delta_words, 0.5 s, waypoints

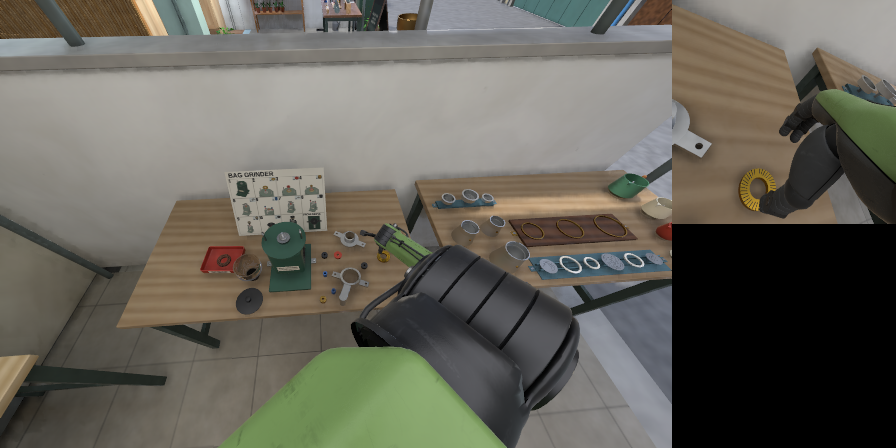R 200 793 494, 0 100 0, 47 0 88, 72, tips 14 3 124, 24 90 125, 6 91 125, -10 40 66. Base. Head -40 53. Camera 893, 0 80 60, 100 0 0

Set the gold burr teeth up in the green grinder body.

R right 12 down 82 near 12 ccw 17 open 1t500500500i500500500r500500499 B500500500 E501500
